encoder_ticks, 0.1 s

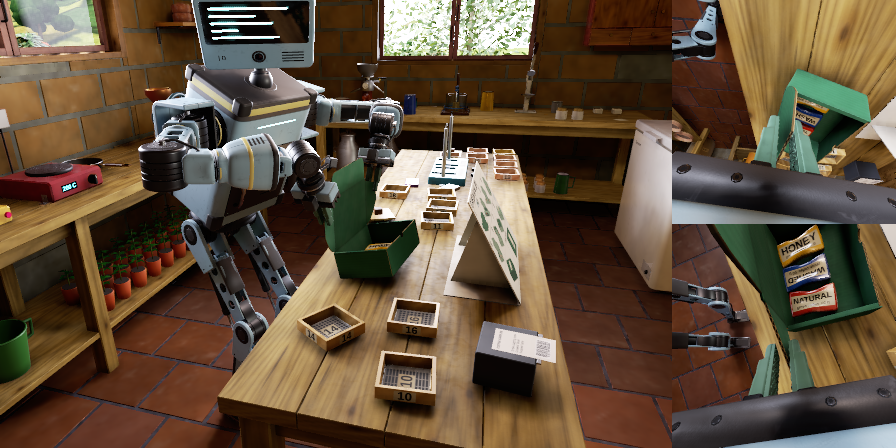R joints 113 53 -92 113 -75 66 -43, 453 -153 950, -5 45 -89, 99 16 3, 13. L joints 103 62 -81 131 90 -66 -13, 401 166 950, 10 -44 -89, 99 17 2, 13. Torso joints 423. Base. Camera 1175 -1102 1406, -55 75 -37, 81 58 -2
3336,2648,1005,3333,1193,2799,1559,13,3222,2754,1127,3537,3068,1299,1897,13,423,0,0,2048

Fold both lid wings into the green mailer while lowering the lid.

3359,2630,996,3325,1175,2842,1590,13,3246,2727,1122,3517,3083,1232,1912,13,423,0,0,2048
